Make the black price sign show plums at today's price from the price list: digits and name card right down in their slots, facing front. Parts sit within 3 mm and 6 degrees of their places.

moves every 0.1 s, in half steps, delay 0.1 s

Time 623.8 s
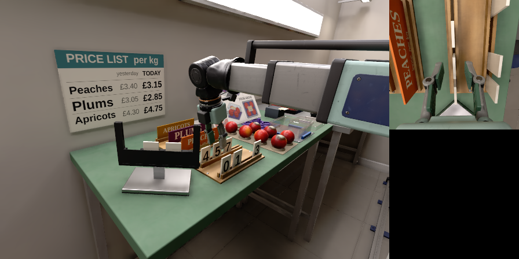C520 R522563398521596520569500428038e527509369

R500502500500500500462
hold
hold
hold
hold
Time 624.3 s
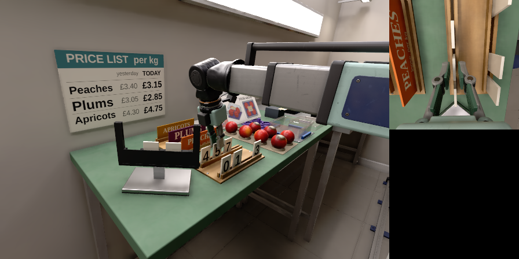C520 R522563398521596520569500428004e527510369

hold
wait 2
R500478500
R500452500
R500416500
R498390499500496500500
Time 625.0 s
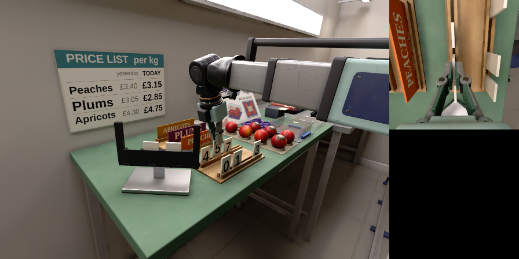C520 R522557398521596520569500428004e527504369

R484378492498482499500
R466380483498464499500
R445404470498436499500
R433434463496414500500
R426460459496400500500
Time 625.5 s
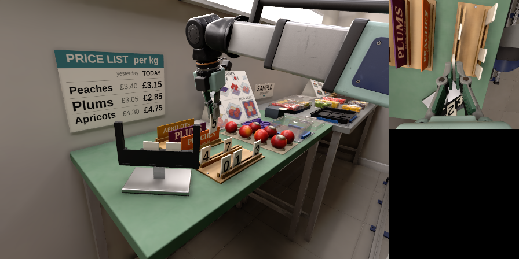C520 R516537395516596523583499445004e525488366

R422476457496394500500
R420484457497392503500
R418486456497390503500
R420486457499390504500
R420486457499390504500
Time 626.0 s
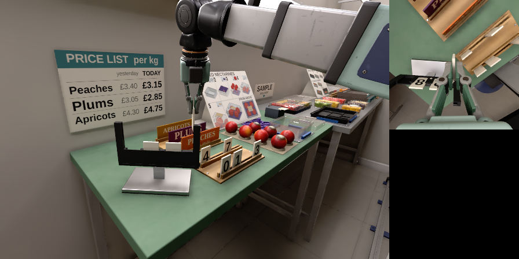C520 R500532387497597525599499516004e521483357

R420488457500390504500
R421492455500392504500
R421496455501392503500
R420500452501392503500
R415506452503392503500
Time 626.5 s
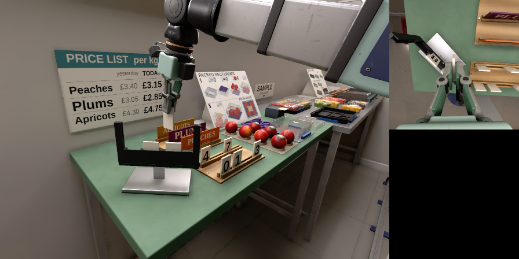C520 R484530377479596515560501580004e516481354

R414510450502396505500
R416512451502420505500
R425512456501446503500
R446516468
R469520481
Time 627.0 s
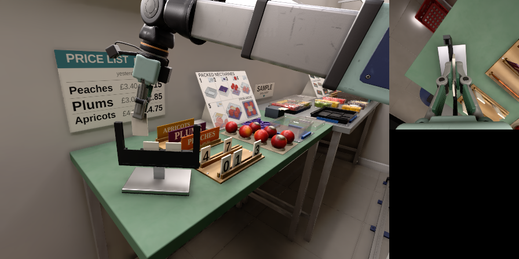C520 R467532367472596501504500600004e503483353

R488516493
hold
hold
hold
R497514501
R496528500499500502500
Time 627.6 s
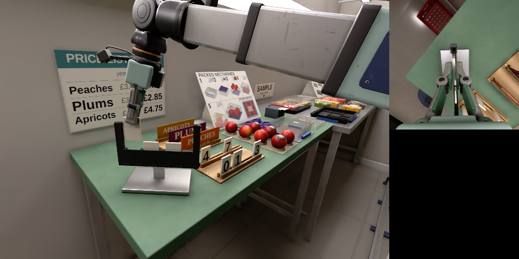C520 R465534366471596501503500600004e501485352

R494536500
R496534499
R498530499
R500532500
R500542500
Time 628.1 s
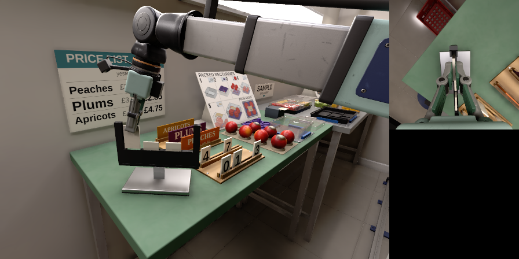C520 R464541366471596501503500600004e501491352

R500558500
R500552500
R500538500
R500524500
hold
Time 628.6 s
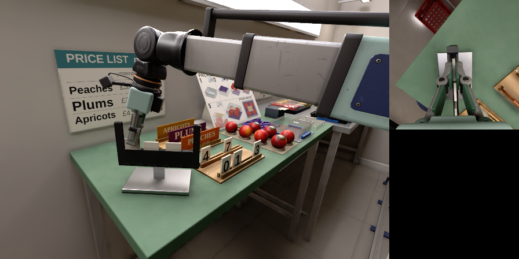C520 R464550366471596501503500600004e502499352

hold
hold
R500504500500500500532
hold
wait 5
R500500500
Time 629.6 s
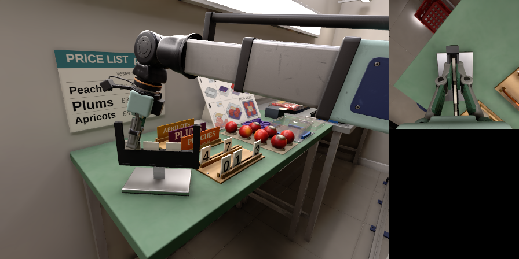C520 R464551366471596501503500600026e502499352

hold
hold
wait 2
R499476502
R503454508
R515434534500506500500
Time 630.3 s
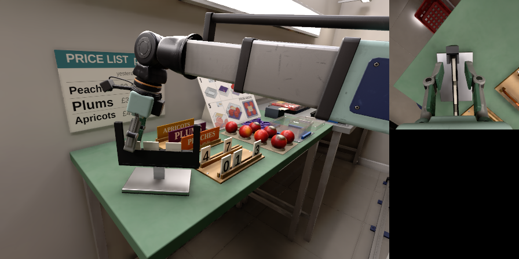C520 R464550366471596501503500600038e502499352

R528434562499518497500
R537456587499548497500
R542484597497578497500
R543508596497600497500
R540516592497608497500
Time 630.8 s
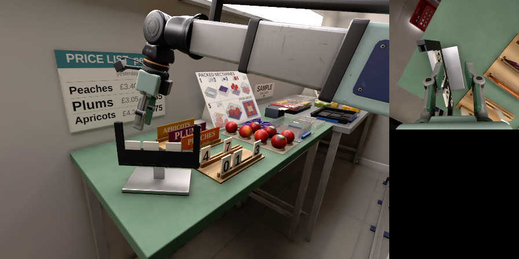C520 R470540380473596508531501595038e505490362

R539518588500612496500
R540518586500612496500
R540518586501614496500
R540518586501614496500
R540518586503614499500
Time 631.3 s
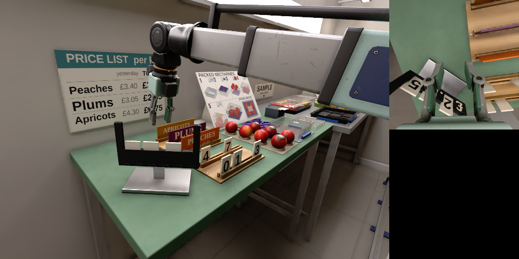C520 R478544398488597522589500546038e504493371

R540518586503614499500
R541518584503612497500
R541520584505612498500
R542522587505612498500
R541526589507608498500
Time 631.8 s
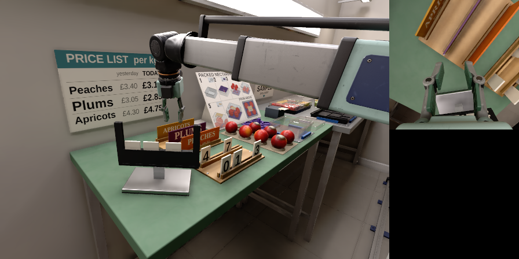C520 R486547414507596526597499476038e500495382

R539526588504584500500
R536528580503556499500
R527528558502528501500
R519524535
R509516516502504501500
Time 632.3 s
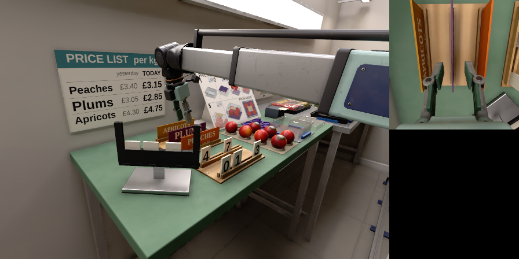C520 R493552431521596520571500429038e498500401

R504508506
hold
hold
hold
R503516503
R506530507
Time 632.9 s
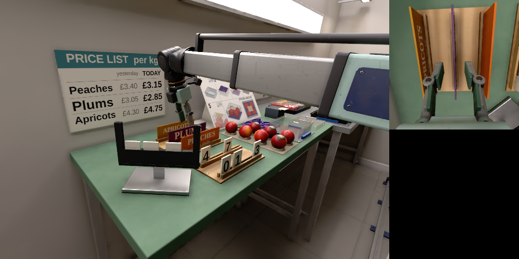C520 R495555433521596521569501428038e499502402

R509544510498500499500
R511548511
R510542508
R508534507
R505520504
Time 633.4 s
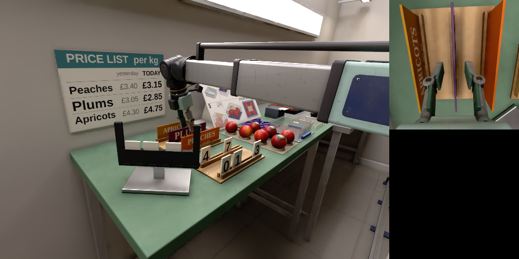C520 R496563434521596520569500428038e501510404

hold
hold
R500500500500500500462
hold
hold
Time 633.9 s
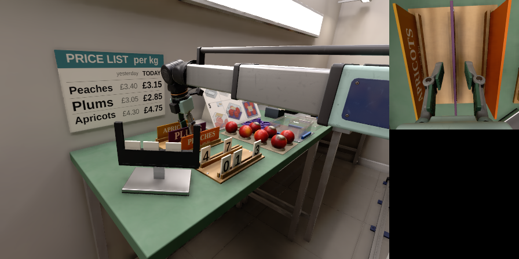C520 R497565435521596520569500428038e501511405

hold
hold
hold
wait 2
R500480500
R500456500
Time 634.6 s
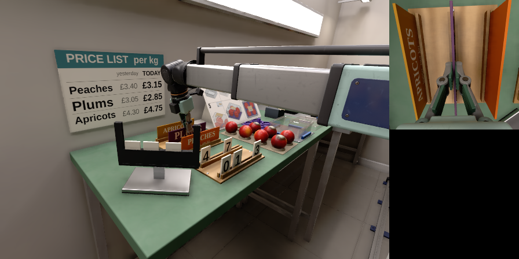C520 R497565435521596520569500428003e501510405

R500420500
R501394498500498500500
R497376490500490500500
R495372479498476499500
R490386460498450499500
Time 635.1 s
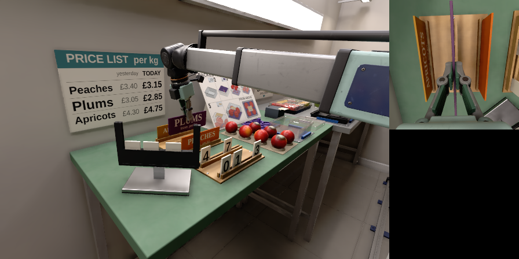C520 R497546434520596520571500430003e502492403

R486406441496428499500
R482430424496410500500
R480446417497404501500
R481456416497400501500
R479460415497400501500
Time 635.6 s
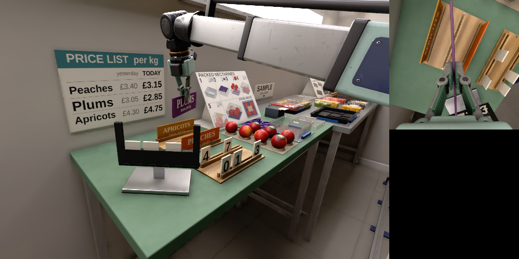C520 R494529421508596526597499476003e507479387

R479462415497400501500
R479462415497400501500
R478462412499400504500
R479464410499400504500
R479468410500400504500
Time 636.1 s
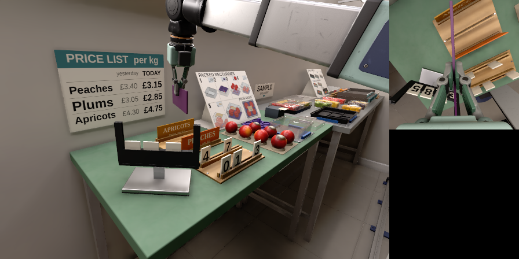C520 R489522404489597523590500544003e513473372

R479474409501400503500
R478480406501400503500
R477486403501400503500
R477496397501402503500
R477504393503410503500
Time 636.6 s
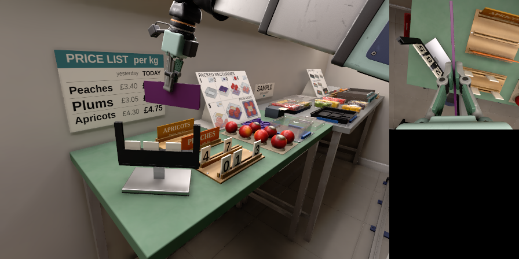C520 R485517385474596511540500592003e517470362

R479508398501434503500
R481510411501458503500
R486514441
R492518465
hold
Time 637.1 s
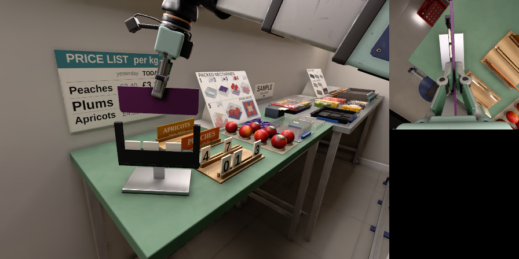C520 R481519367471596501503499600003e516473351

R500508496
hold
hold
hold
R499510502
R499518502
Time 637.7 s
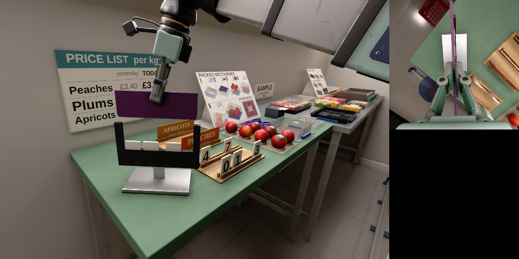C520 R481520366471596501503500600003e516473351

R499524502
R500526500
R500532500
R500542500
R500552500
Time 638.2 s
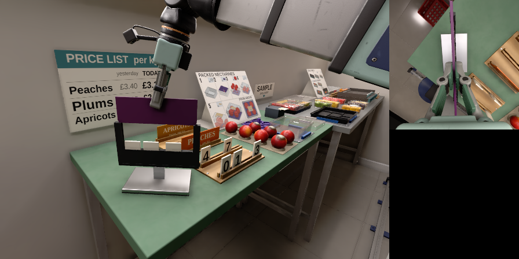C520 R481525366471596501503500600003e516477351

R500556500
R500550500
R500538500
hold
R500510500
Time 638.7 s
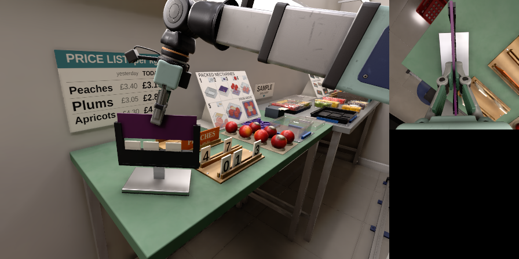C520 R481535366471596501503500600003e516486351

hold
hold
R500502500498500499532
hold
R500502500
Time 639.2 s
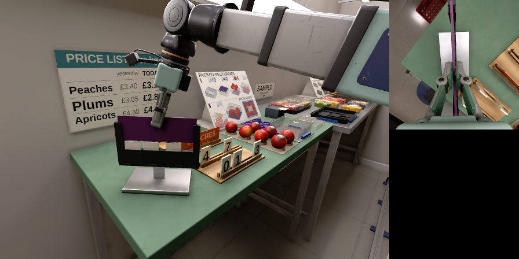C520 R481536366471596501503500600023e516487351

hold
hold
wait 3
R500480500
R503458499500500500532
R514430492
